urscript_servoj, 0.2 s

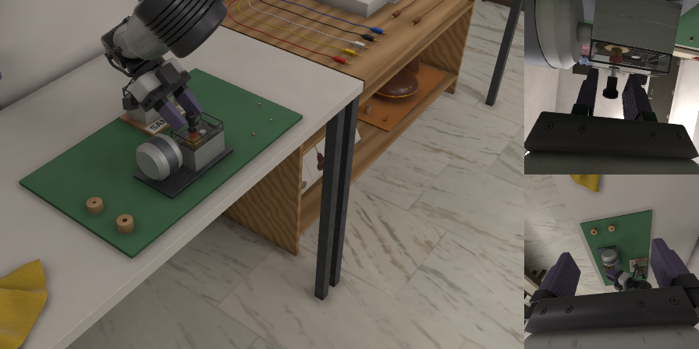R joints 85 9 -87 68 -96 91 -121, 609 1 370, 0 0 -100, 0 -100 0, 94. L joints 66 -4 -130 95 79 -105 24, 274 67 113, 0 78 -63, -100 0 0, 34. Torso joints 515. Camera 950 783 833, -58 -46 -67, -61 79 -1
servoj([1.4838, 0.1549, -1.5113, 1.1833, -1.6679, 1.5805, -2.1162]) # right
rq_move(0) # right
servoj([1.1567, -0.0699, -2.2617, 1.6612, 1.3875, -1.8384, 0.4108]) # left
rq_move(162) # left
set_torso([0.515])

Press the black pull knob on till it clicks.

sync()
